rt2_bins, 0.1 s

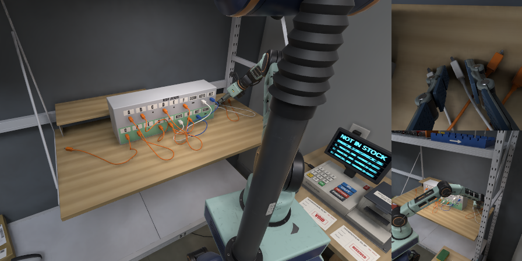R 747 -184 24, 54 36 -76, 56 -83 0, 30. Camera -280 349 583, 78 -29 -56, -33 -94 4

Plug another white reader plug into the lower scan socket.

0 128 128 128 128 128 128 255
